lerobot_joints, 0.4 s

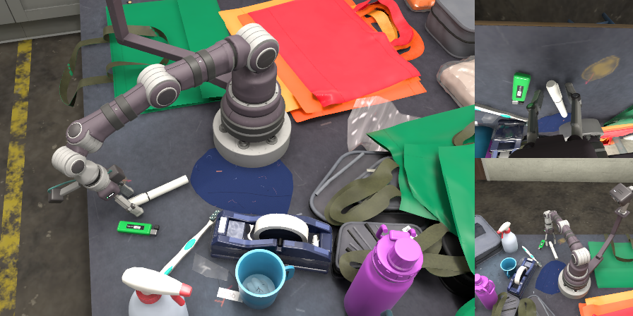R joints 26 82 0 34 -23 86 -155, 278 -111 21, -33 18 -93, -48 -88 0, 40. Camera 562 309 777, -51 -32 -80, -53 85 0
{"j1.pos": 25.9, "j2.pos": 82.1, "j3.pos": -0.4, "j4.pos": 33.6, "j5.pos": -22.6, "j6.pos": 85.9, "j7.pos": -154.9, "grip.pos": 43}

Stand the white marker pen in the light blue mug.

{"j1.pos": 25.9, "j2.pos": 82.1, "j3.pos": -0.4, "j4.pos": 33.5, "j5.pos": -22.6, "j6.pos": 85.9, "j7.pos": -154.9, "grip.pos": 0}
